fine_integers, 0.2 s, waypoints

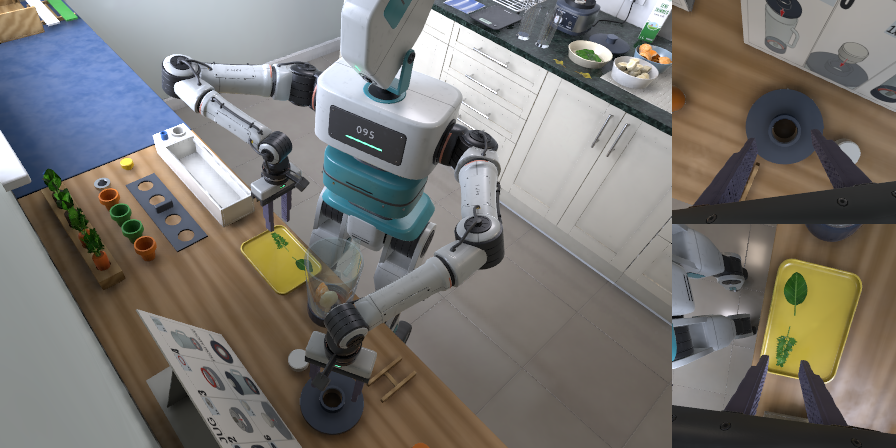R 287 -160 938, 0 0 -100, 96 -26 0, 44. L 603 213 935, 0 0 -100, 21 -98 0, 78. Base. Camera 1007 376 1939, -60 -30 -75, -51 86 7
28716,-16028,93847,24970,19052,-62,4397,60271,21291,93544,31215,3278,18,7838,0,0,0

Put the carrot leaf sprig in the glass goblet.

28638,-15967,90447,25700,18058,-62,4397,60282,21283,93533,31217,3277,14,7838,5,-5,-3
